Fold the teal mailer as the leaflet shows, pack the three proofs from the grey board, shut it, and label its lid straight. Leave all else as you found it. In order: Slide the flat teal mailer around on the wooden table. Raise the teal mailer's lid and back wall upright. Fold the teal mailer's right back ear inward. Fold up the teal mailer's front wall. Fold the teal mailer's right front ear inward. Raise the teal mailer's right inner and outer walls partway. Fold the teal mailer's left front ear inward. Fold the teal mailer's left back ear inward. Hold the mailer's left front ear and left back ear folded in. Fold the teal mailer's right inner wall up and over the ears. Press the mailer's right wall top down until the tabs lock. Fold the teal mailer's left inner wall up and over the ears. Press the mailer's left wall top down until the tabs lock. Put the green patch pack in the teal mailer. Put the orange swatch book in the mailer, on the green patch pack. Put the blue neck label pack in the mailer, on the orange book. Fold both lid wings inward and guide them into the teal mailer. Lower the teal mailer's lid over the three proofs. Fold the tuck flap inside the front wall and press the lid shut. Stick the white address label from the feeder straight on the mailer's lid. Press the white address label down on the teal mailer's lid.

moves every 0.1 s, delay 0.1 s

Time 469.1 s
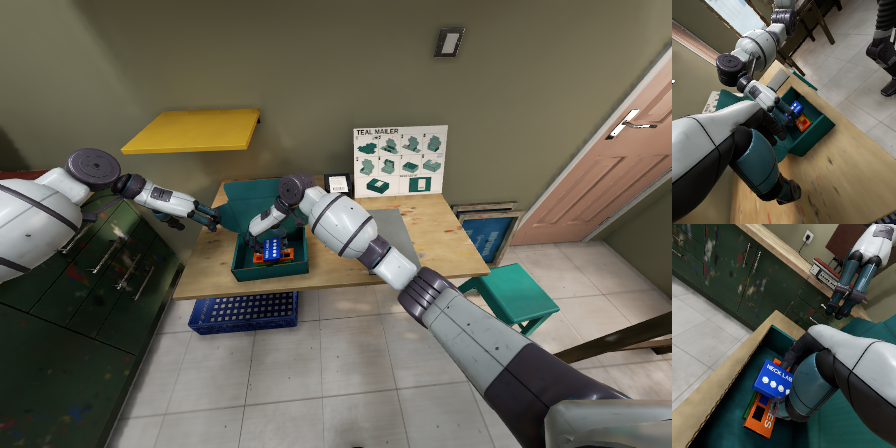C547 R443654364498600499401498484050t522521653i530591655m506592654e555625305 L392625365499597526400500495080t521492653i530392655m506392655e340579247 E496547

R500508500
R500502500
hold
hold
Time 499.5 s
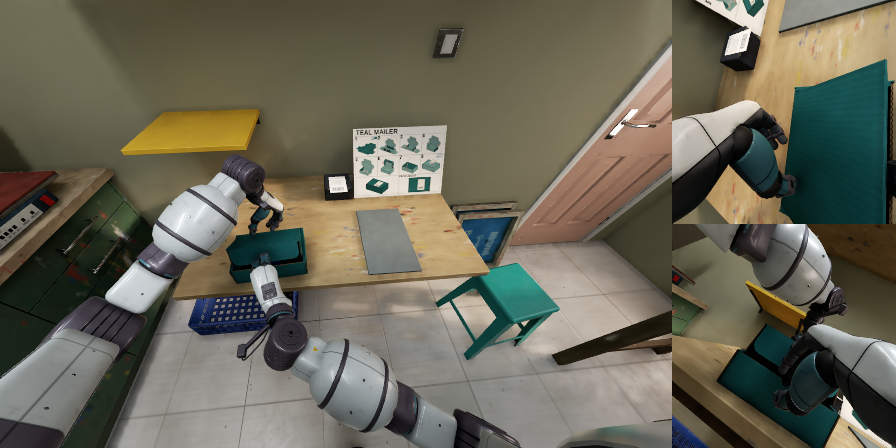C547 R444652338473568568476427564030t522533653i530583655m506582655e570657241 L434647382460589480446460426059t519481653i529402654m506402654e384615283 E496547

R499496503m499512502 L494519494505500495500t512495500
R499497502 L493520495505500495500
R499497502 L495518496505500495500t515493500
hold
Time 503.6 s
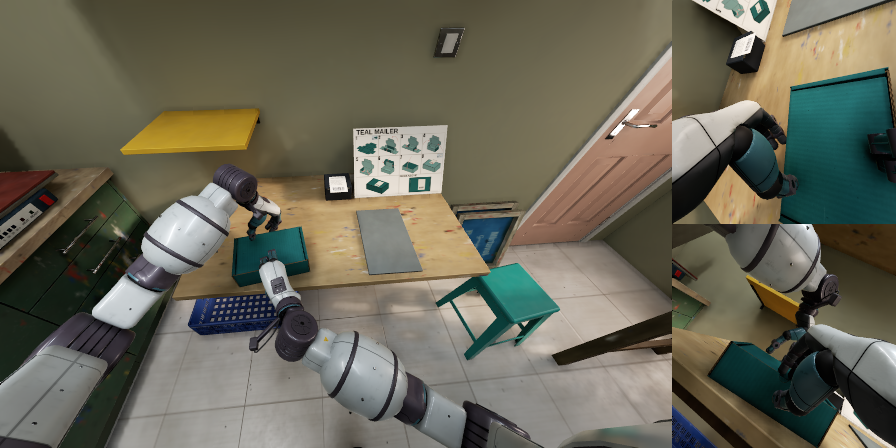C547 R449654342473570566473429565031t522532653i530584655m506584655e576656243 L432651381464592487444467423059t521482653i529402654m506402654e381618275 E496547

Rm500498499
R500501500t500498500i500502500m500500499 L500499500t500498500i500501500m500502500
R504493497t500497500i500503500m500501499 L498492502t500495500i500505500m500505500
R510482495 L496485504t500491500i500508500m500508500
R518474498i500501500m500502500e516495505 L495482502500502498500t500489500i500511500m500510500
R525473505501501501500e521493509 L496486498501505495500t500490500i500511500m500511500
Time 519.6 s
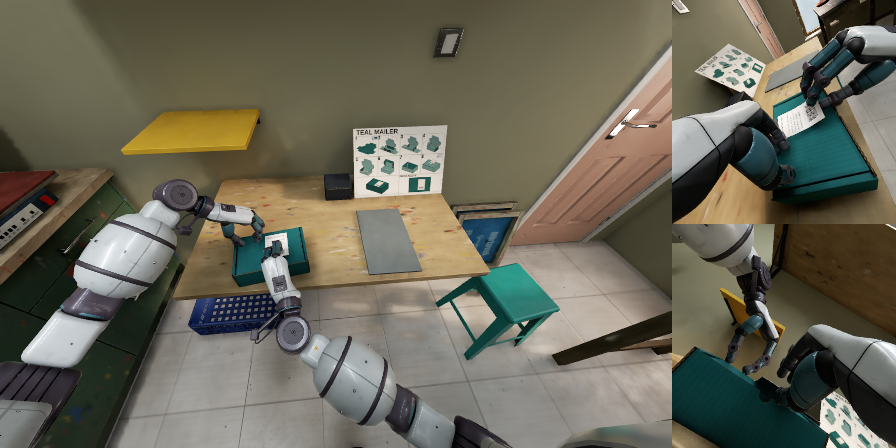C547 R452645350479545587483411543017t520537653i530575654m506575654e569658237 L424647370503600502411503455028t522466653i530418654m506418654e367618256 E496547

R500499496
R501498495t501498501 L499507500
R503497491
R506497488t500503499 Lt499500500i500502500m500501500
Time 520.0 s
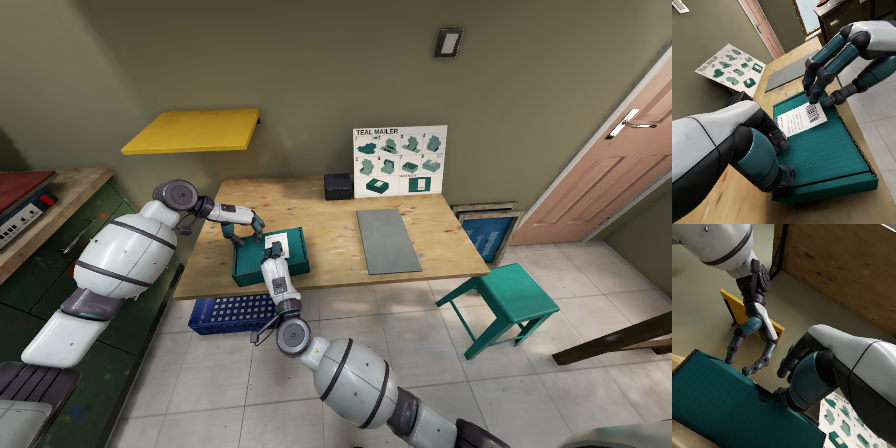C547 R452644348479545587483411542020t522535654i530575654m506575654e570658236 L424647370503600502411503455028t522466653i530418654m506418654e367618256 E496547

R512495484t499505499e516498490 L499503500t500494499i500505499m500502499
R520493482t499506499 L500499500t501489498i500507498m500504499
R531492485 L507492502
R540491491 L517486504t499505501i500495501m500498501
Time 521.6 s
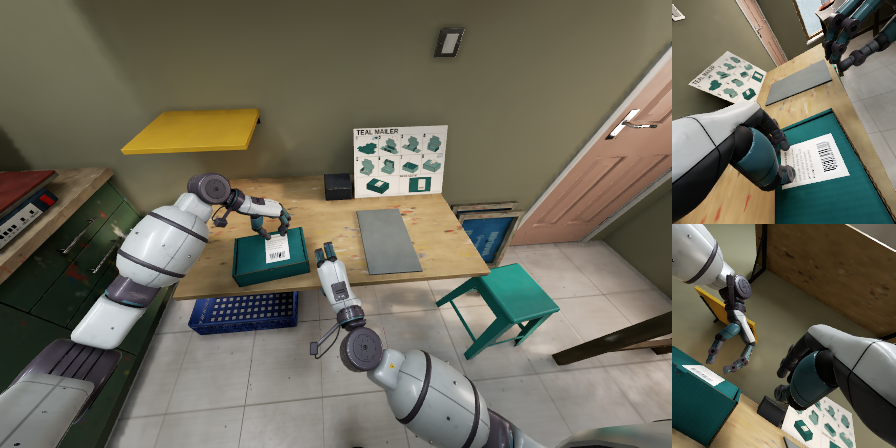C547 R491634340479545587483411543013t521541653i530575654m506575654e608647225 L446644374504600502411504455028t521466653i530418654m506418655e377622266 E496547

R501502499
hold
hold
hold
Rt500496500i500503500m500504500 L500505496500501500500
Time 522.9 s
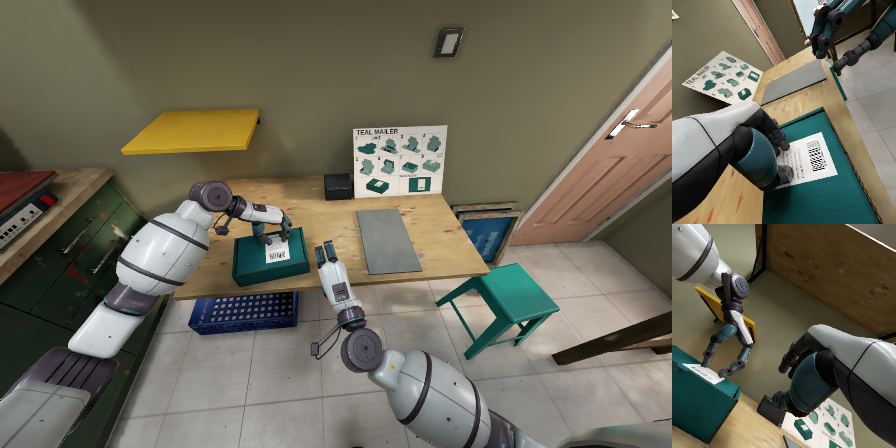C547 R491634340479545587483411543034t521531653i530585654m506585654e608647225 L447648370503600502410504456026t519465653i530418654m506418655e376624262 E496547

L505505481t504503501
L505505481t505503501
L505505481t505504501
L504504481
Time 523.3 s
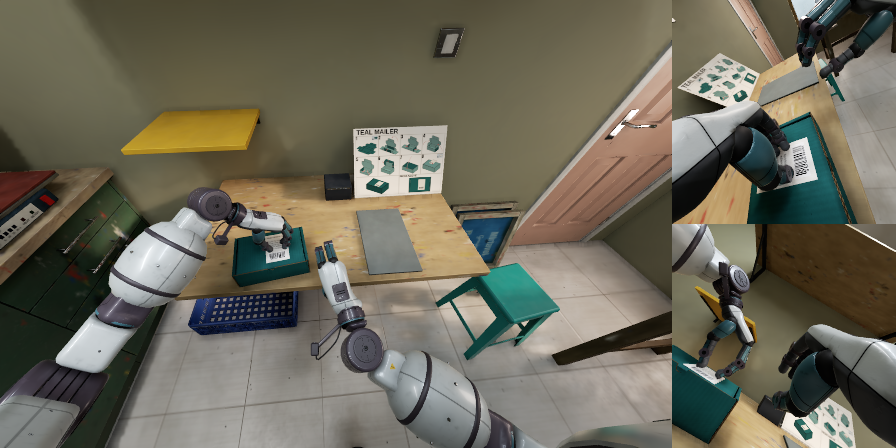C547 R491634339479545587483411543034t521531653i530585654m506585654e608647225 L449648362503600503410504456026t520465653i530418654m506418655e374625257 E496547

L504504482t505504501
L503504488
hold
hold
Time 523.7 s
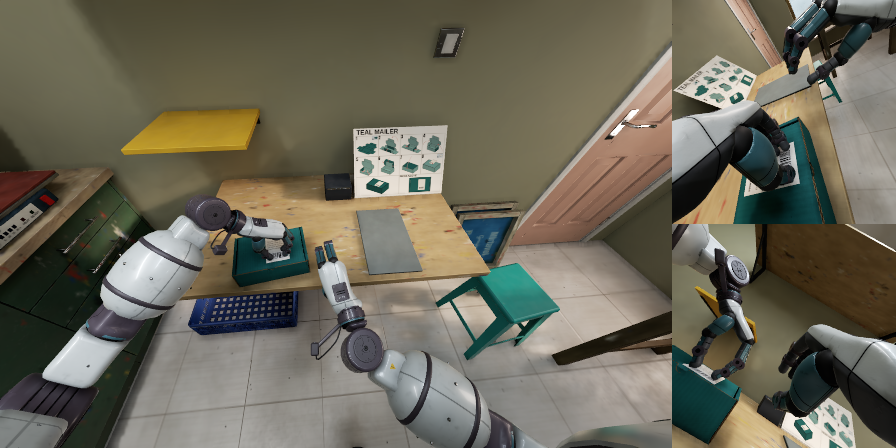C547 R491634340479545587483411543034t521531653i530585654m506585654e608647225 L451648356503600502410504456028t522466653i530418654m506418655e372625252 E496547

hold
Lt502503500
hold
R499499500 Lt501503500
hold
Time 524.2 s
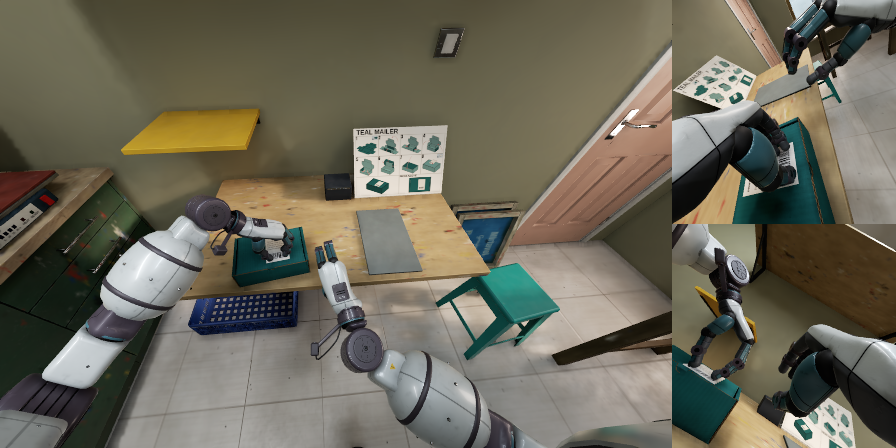C547 R491634339479545587483411543034t521530653i530585654m506585654e608647225 L451648356503600502410504456029t523467653i530418654m506418655e372625252 E496547

Lt500502501
R499500501
hold
Rt500499500i500501500m500501500 L500502499t500504501i500497500m500497500
Rt500495500i500505500m500505500 L498495499t500509501i500494500m500494500
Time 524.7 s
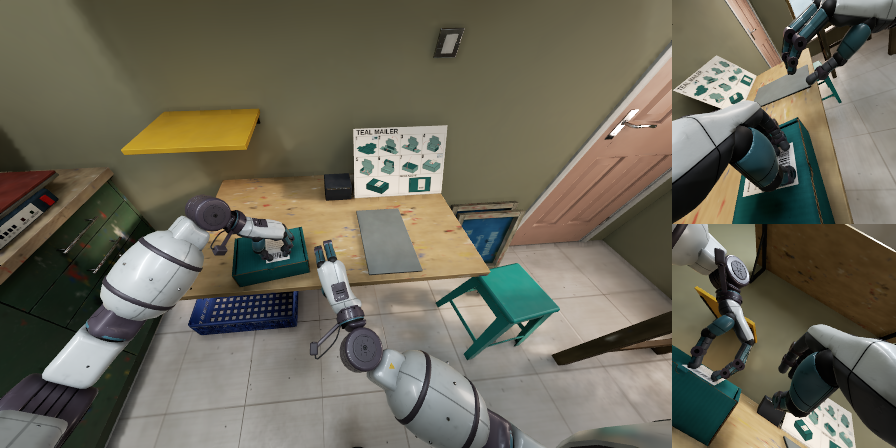C547 R491634340479545587483411543035t521530653i530585654m506585654e607647225 L451648356503600502410504456029t522467653i530418654m506418655e372625252 E496547

R500500500t500492500i500508500m500508500 L494487498t500514501i500491500m500491500
Rt500491500i500509500m500509500 L484480495t499512500i500490500m500489500
L475479490t499506499i500492500
L466479486t499501499e478486484
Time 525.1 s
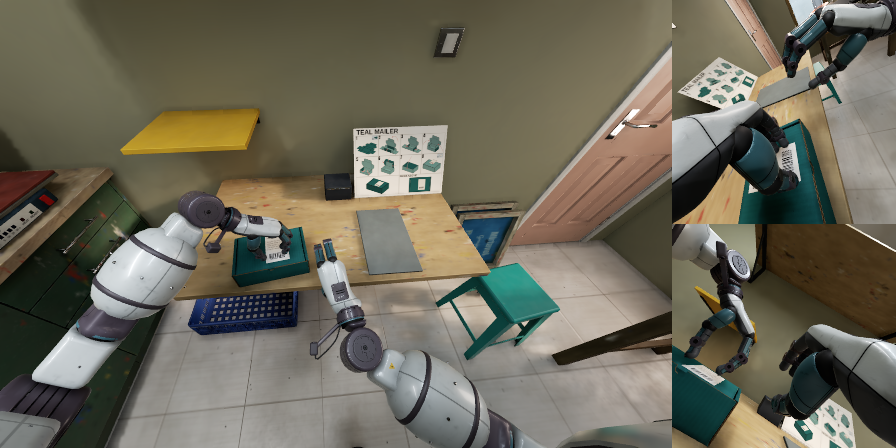C547 R491634339479545587483411543049t521524653i530593654m506593655e607647225 L448643354504600502410504456050t522479654i530409655m506409655e369623251 E496547

L459480484e476484479
L457480483
L456479483
L457481483
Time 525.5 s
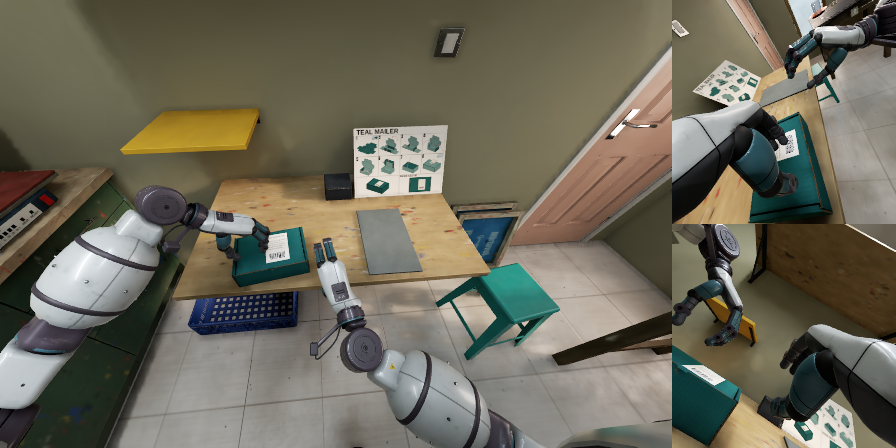C547 R491633339479545587483411542055t521521653i530596654m506596655e608647225 L432634348504600503410505456055t521480653i530404655m506404655e359616242 E496547

L460482485
L475488491
L491496497
hold
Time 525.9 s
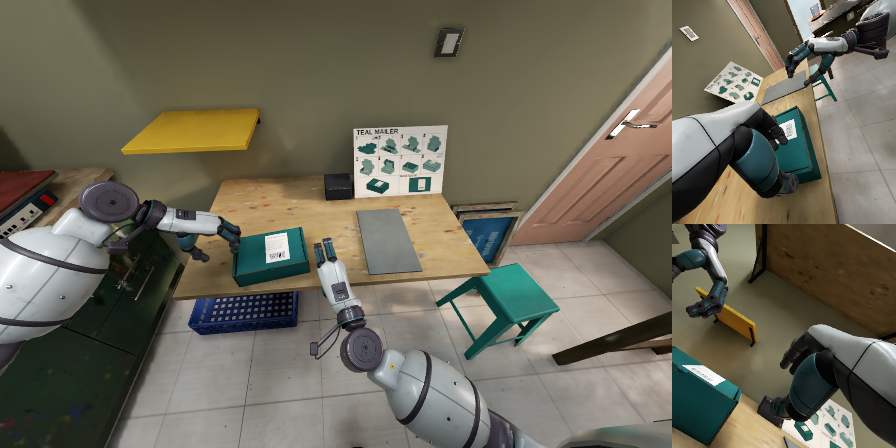C547 R491634340479545587483411542055t521521653i530596654m506596655e608647225 L416626342504600503410505456055t521480653i530404655m506404655e350607233 E496547

hold
hold
hold
hold
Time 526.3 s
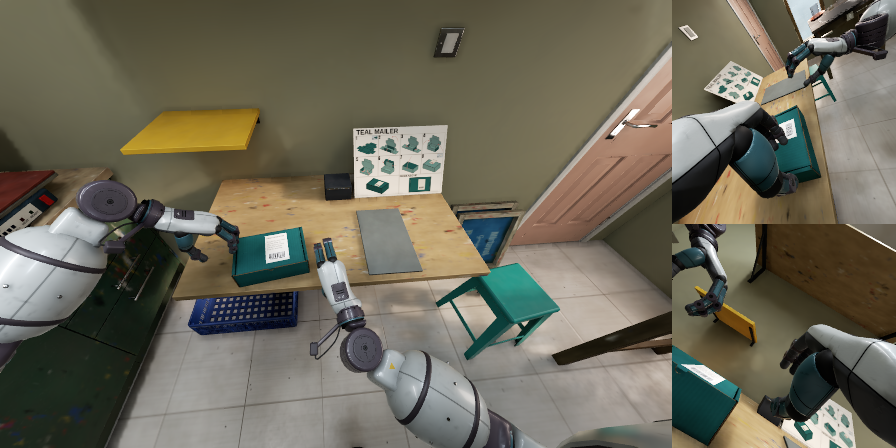C547 R491634339479545587483411543055t521521653i530596654m506596655e607647225 L416626341504600502410505456055t521480653i530404655m506404655e350607233 E496547

hold
hold
hold
hold
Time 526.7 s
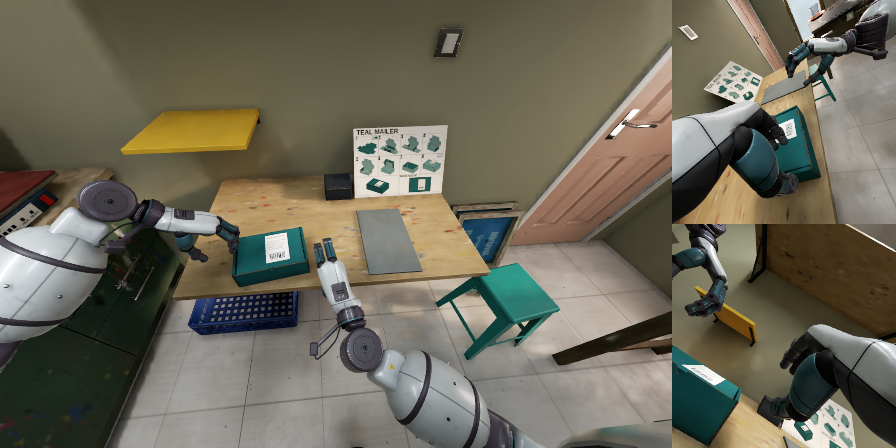C547 R491634339479545587483411543055t521521653i530596654m506596655e608647225 L416626341504600502410504456055t521480653i530404655m506404655e350607233 E496547

hold
hold
hold
hold
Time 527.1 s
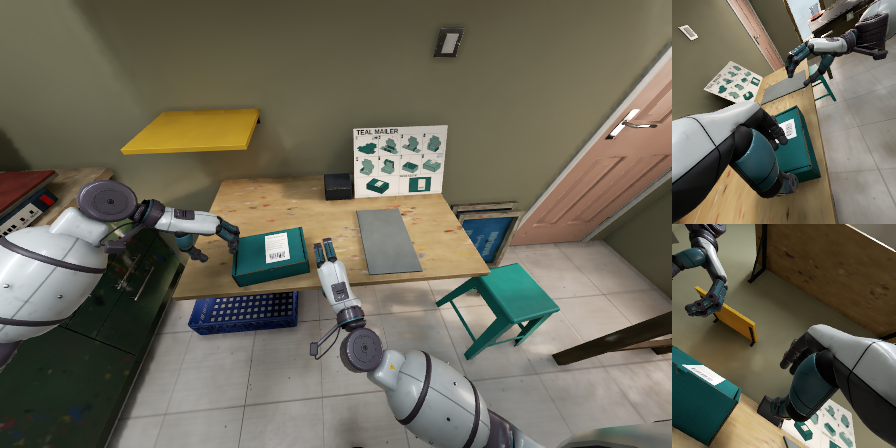C547 R491634339479545587483411543055t521521653i530596654m506596655e608647225 L416626342504600502410504456055t521480653i530404655m506404655e350607233 E496547

done
